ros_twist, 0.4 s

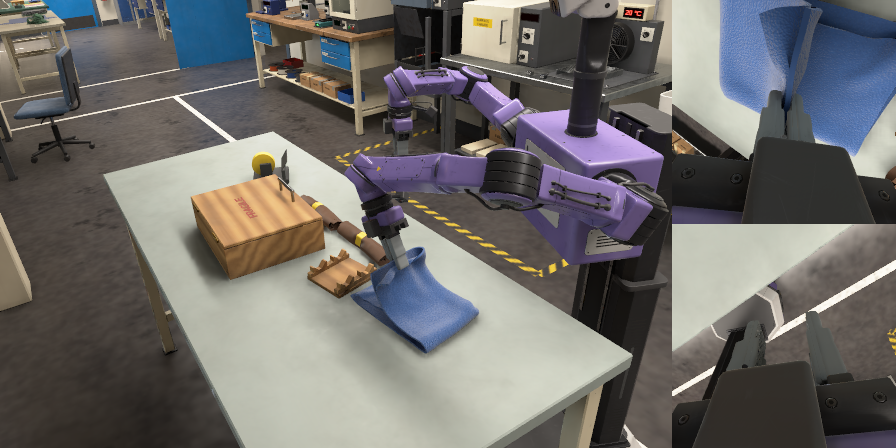R 393 -328 1051, 0 0 -100, 0 -100 0, 40. L 494 113 985, -25 40 -88, 47 -75 -47, 7. Base. Camera 696 1090 1644, -6 -87 -48, -99 11 -8

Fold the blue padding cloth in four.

right_twist: {linear: {x: 0.000, y: 0.000, z: 0.000}, angular: {x: 0.00, y: 0.00, z: 0.00}}
right_gripper: {position: 0.040}
left_twist: {linear: {x: 0.008, y: -0.010, z: -0.007}, angular: {x: 0.02, y: 0.01, z: 0.00}}
left_gripper: {position: 0.005}
cmd_vel: {linear: {x: 0.000, y: 0.000}, angular: {z: 0.000}}
